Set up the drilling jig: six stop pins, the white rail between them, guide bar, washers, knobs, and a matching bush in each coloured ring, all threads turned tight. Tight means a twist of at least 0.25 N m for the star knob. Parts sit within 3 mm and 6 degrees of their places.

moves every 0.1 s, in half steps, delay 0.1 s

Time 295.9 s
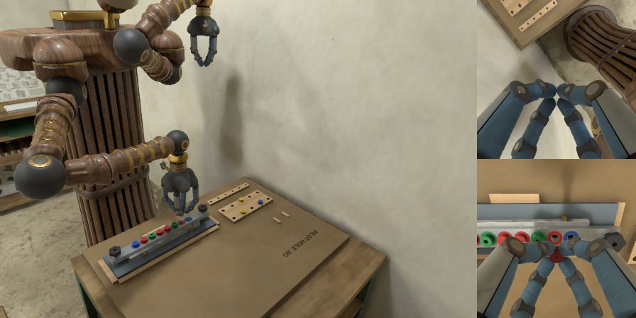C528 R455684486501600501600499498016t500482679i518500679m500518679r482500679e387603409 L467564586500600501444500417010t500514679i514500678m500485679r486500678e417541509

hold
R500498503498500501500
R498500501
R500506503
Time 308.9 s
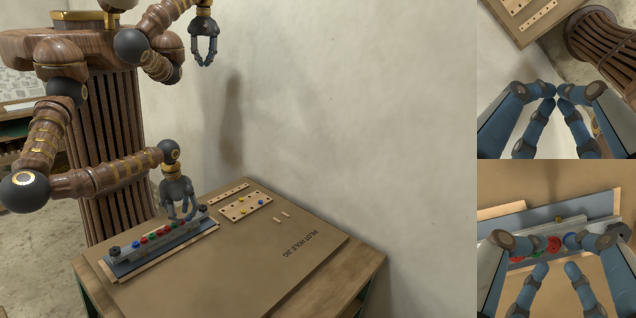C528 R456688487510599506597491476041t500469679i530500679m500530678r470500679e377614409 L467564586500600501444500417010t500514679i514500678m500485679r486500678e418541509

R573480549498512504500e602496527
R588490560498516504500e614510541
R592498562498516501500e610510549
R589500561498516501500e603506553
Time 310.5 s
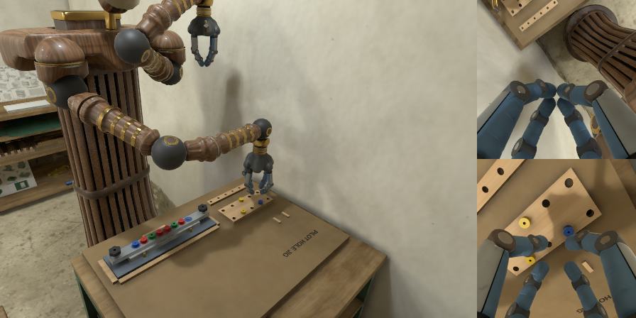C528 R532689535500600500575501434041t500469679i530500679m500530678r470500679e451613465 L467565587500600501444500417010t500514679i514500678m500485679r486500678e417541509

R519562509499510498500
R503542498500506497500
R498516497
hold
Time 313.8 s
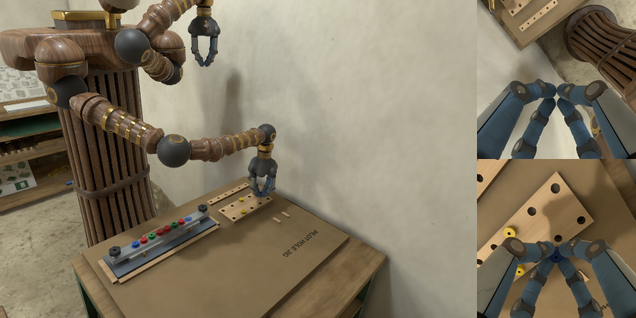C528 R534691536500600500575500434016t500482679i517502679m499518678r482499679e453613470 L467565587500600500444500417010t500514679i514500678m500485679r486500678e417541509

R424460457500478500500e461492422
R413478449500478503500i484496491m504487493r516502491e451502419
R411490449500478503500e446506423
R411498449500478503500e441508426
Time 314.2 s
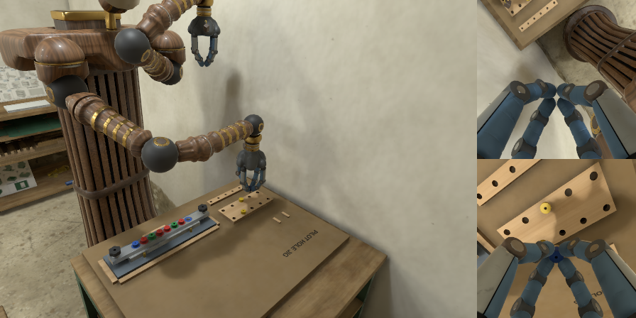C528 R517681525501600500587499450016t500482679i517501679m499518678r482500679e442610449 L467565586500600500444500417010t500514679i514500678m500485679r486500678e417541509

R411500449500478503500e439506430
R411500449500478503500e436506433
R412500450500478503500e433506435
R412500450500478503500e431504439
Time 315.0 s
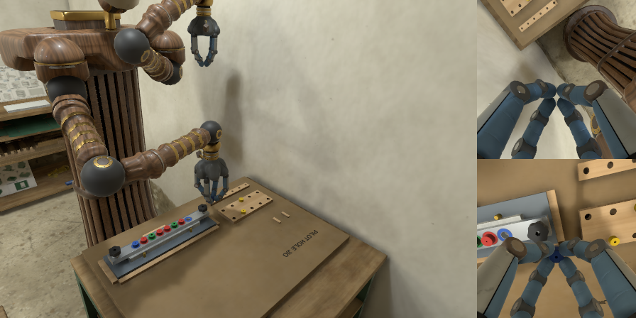C528 R480681503502600500598498480016t500482679i517501679m501518678r482500679e414611423 L467564586500600500444500417010t500514679i514500678m500485679r486500678e417541509

R417504454500478503500
R437512464500482503500
R459518478500488503500
R480514493500494503500
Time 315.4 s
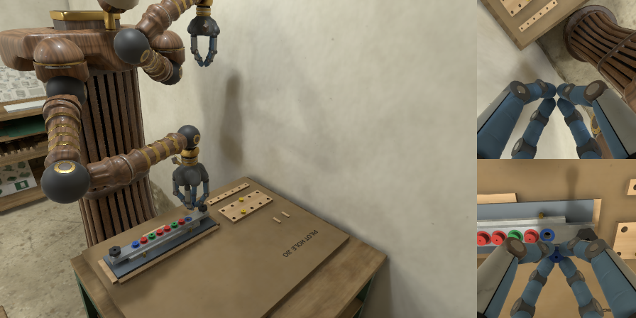C528 R463682493501600500600499496016t500482679i517501679m501518678r482500679e396610413 L467564586500600501444500417010t500514679i514500678m500485679r486500678e417541509

hold
R500500503i484496491m501488494r517502491
hold
hold
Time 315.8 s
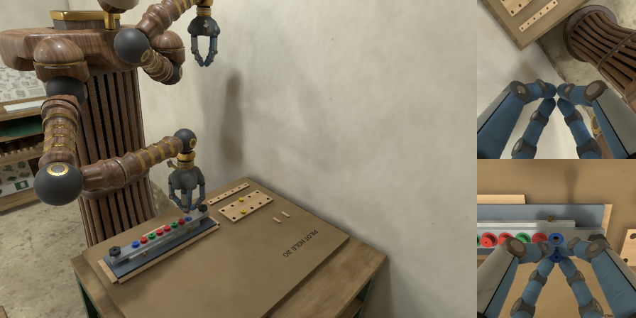C528 R461684492500600500600500499016t500482679i517501679m501518678r482500679e394611413 L467564586500600501444500417010t500514679i514500678m500485679r486500678e418541509

R498504501
R498510501
R498516504
R500520503
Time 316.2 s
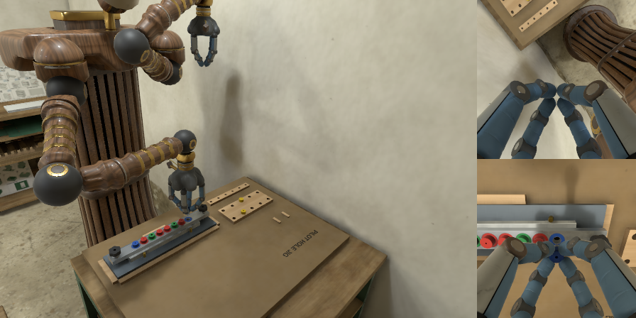C528 R460686491500600500600500498016t500483679i517500679m501518678r482500679e393611413 L467564586500600501444500417010t500514679i514500678m500485679r486500678e417541509

R500520503
R498520504
R500516503
R501512502
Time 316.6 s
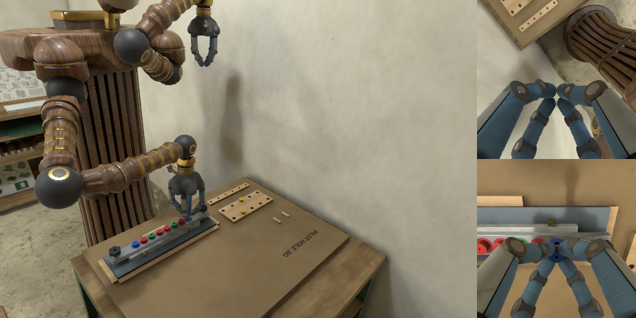C528 R460691492500600500600500498016t500483679i517500679m501518678r482500679e393615413 L467564586500600501444500417010t500514679i514500678m500485679r486500678e417541509

R500518503
R498522504e500506503
R500514503
hold
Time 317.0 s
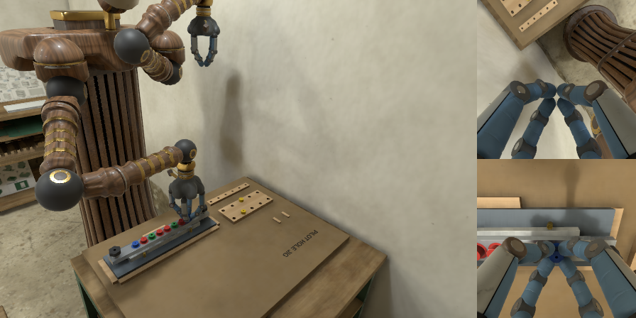C528 R460695492500600500600500498016t500483679i517500679m501518678r482500679e393616414 L467564586500600501444500417010t500514679i514500678m500485679r486500678e417541509

hold
hold
hold
R498498504
R499498506
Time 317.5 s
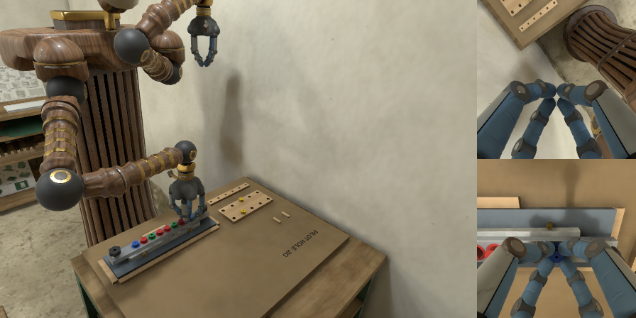C528 R460695492500600500600500498016t500483679i517500679m501518678r482500679e393616414 L467564586500600501444500417010t500514679i514500678m500485679r486500678e417541509

hold
Ri484498491m501487493r517501491
hold
hold
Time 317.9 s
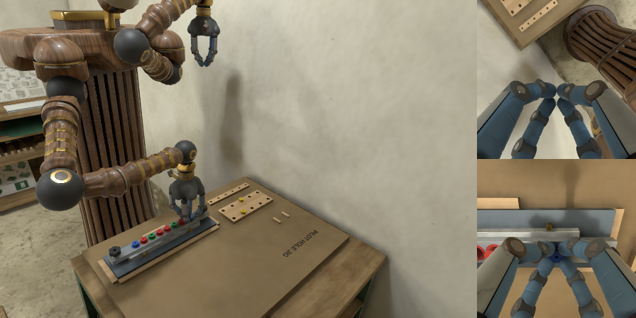C528 R460695492500600500600500498016t500483679i517500679m501518678r482500679e393616414 L467564586500600501444500417010t500514679i514500678m500485679r486500678e417541509

Rt500505498i492499496m500493497r509500496
Rt500499500i499500500m500499500r501500500
Ri501500500m500501500r499500500
Rt500499499i501500499m500502499r498500499
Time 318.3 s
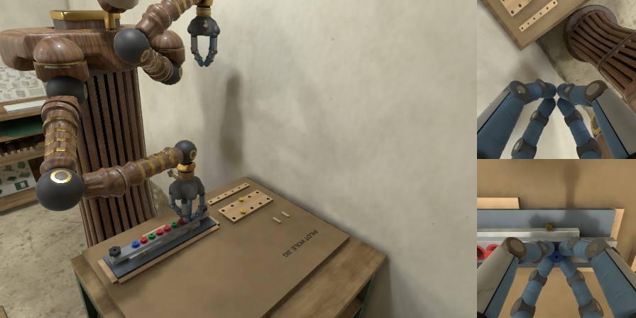C528 R460695492500600500600500498019t500481679i519500680m500519679r481500680e393616414 L467564586500600501444500417010t500514679i514500678m500485679r486500678e417541509

Rt500498499i502500499m500502499r498501499
Rt500497500i503500500m500503500r498501500
Rt500492500i509500500m500508500r492500500
Rt500487501i514500500m500514501r487500500
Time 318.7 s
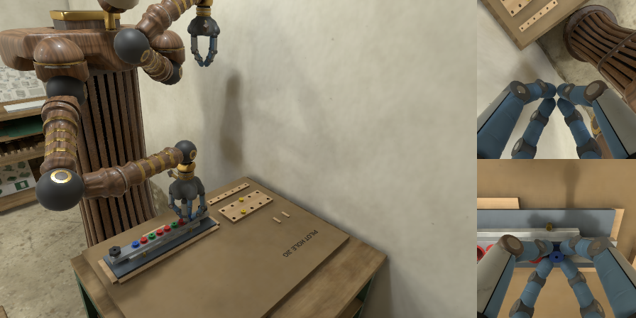C528 R460695492500600500600500498026t500477679i522500679m500523678r477501679e393616414 L467564586500600501444500417010t500514679i514500678m500485679r486500678e417541509

Rt500484500i517500500m500518501r483499500
Rt500488500i513500500m500513501
Rt500493500m500507500
hold
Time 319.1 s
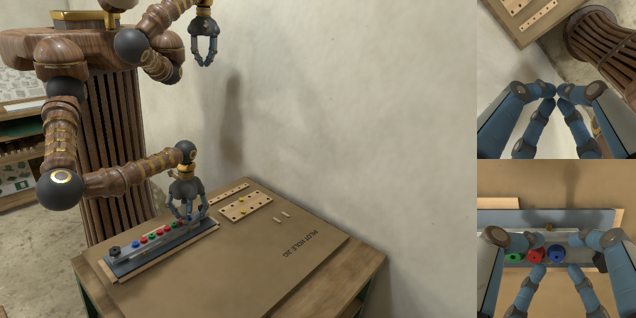C528 R460695492500600500600500498058t500461679i538500679m500539679r462500679e393616414 L467564586500600501444500417010t500514679i514500678m500485679r486500678e417541509

hold
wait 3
R500490503
R500472503
R500456503
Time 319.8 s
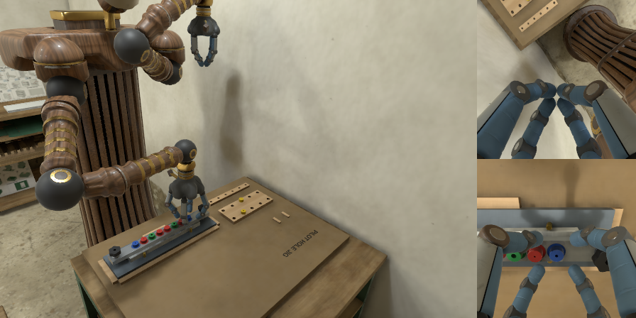C528 R460693492500600500600500498060t500460679i539500679m500540679r461500679e393615414 L467564586500600501444500417010t500514679i514500678m500485679r486500678e417541509

R500446503
R500430503e510462493
R500408503e513448491
R498396507e514444492
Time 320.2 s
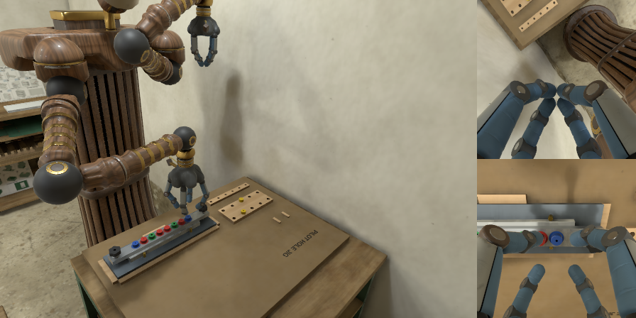C528 R460680492500600500600500498060t500460679i539500679m500540679r461500679e394610412 L467564586500600501444500417010t500514679i514500678m500485679r486500678e417541509

R493394510e514446495
R483416520e513458498
R471456531
R471484528
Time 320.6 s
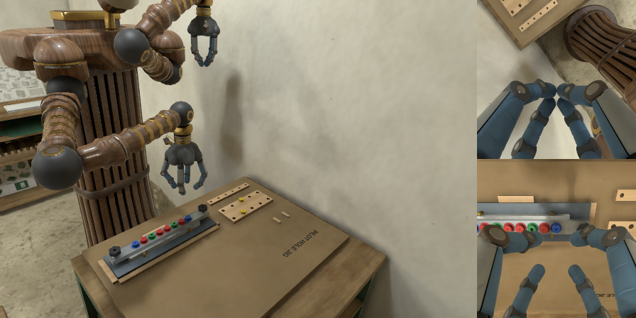C528 R456659496501600500600499499060t500460679i539500679m500540679r461500679e397597411 L467564586500600501444500417010t500514679i514500678m500485679r486500678e417541509

R486496515
R498498507
hold
hold
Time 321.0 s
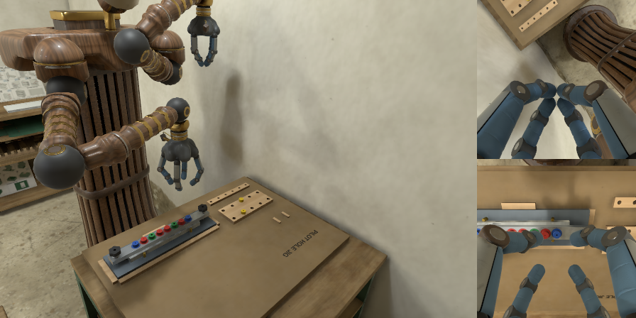C528 R455659497500600500600500498060t500460679i539500679m500540679r461500679e398597411 L467564586500600501444500417010t500514679i514500678m500485679r486500678e417541509

R513520508t500497500i503500500m500503500r497500500
R528542514
R541562519
R553574521e536536526
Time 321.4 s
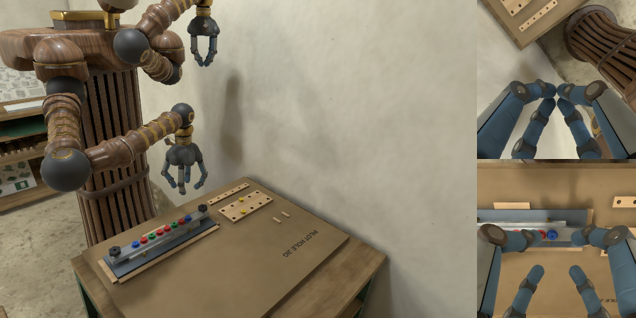C528 R459665499500600500600500498065t500458679i542500679m500542679r458500679e401600413 L467564586500600501444500417010t500514679i514500678m500485679r486500678e417541509

R554580523e538536529
R552578524
R543562518
R529544513
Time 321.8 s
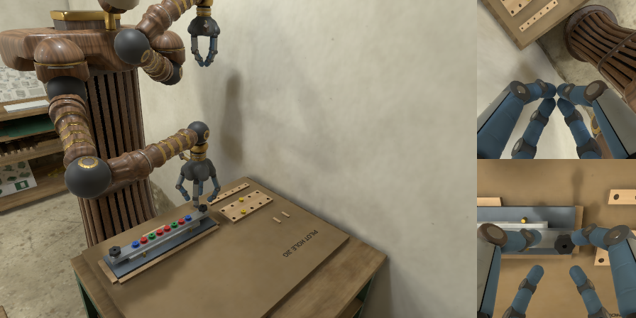C528 R471683503499600500600501499066t500457679i542500679m500543679r458500679e409609420 L467564586500600501444500417010t500514679i514500678m500485679r486500678e417541509

R514522509
R504506505
hold
hold
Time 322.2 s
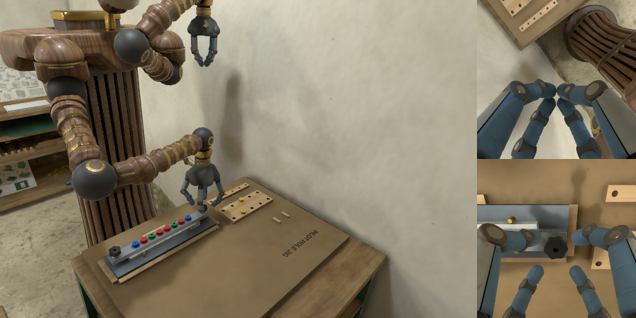C528 R474688504500600500600500498066t500457679i542500679m500543679r458500679e411613422 L467564586500600501444500417010t500514679i514500678m500485679r486500678e417541509

R500506500t500506500i495500500m500495500r506500500
R500514500
R501518502t500506500i495500500r506500500
R500518503t500506500i495500500m500495500r506500499
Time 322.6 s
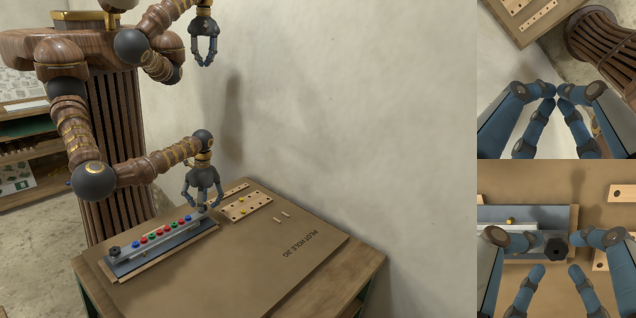C528 R474690504500600500600500499057t500463679i538500679m500539679r462500679e411614422 L467564586500600501444500417010t500514679i514500678m500485679r486500678e417541509

R498516504t500506500i495500500m500495500r506500499
R500516503t500506500i495500500m500495500r506500500
Rt500506500i494500500m500495500r505500500e501500502
R500502503t500506500i494500500m500495500r505500500
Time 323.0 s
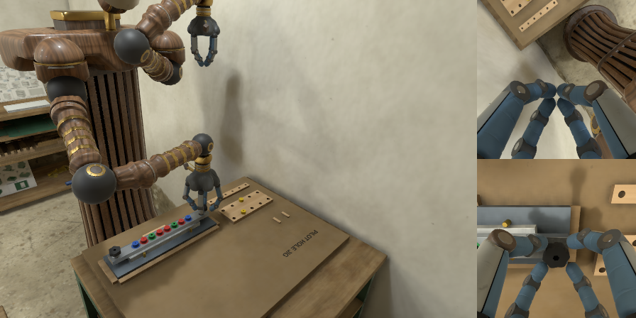C528 R474694504500600500600500499043t500470679i532500679m500533679r470500679e411616423 L467564586500600501444500417010t500514679i514500678m500485679r486500678e417541509

R500498503500504500500t500501500i494500500m500495500r506500500
R500498503500506500500t500500499i494500500m500495500r505500500
R501500502500506500500i499500499m500495500r502500500
R501500502500506500500m500495500r500500499
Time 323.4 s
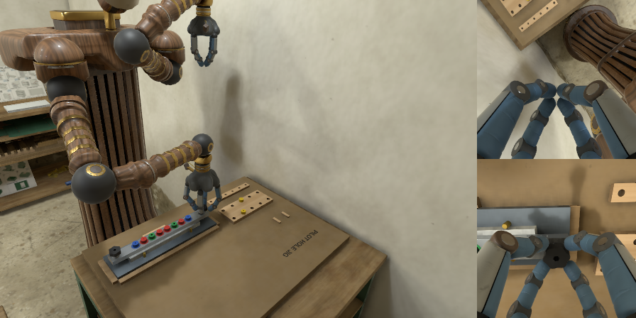C528 R474694504500600500600500495037t500470679i529500680m500528679r473500680e410616423 L467564586500600501444500417010t500514679i514500678m500485679r486500678e417541509

R500498503498508501500m500495500
R500498503498512501500t500513494i479501490m499483491r520500490
R500500503500530500500t500526485i461501477m499466477r537500477
R500500503499546498500t500535477i450501464m499455464r548500464e492520503
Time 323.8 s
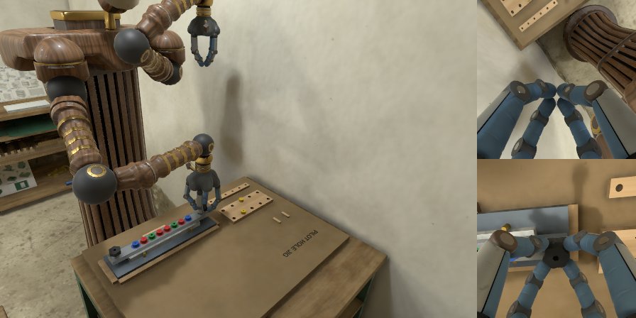C528 R474694504499600500598501482033t500471679i528499679m502524678r475501678e410618423 L467564586500600501444500417010t500514679i514500678m500485679r486500678e417541509

R498498504499534498500i451502464m497456465r546498465
Rm495456466r544495467
Ri451503464m493456465r543493467
Ri451504464r543492467
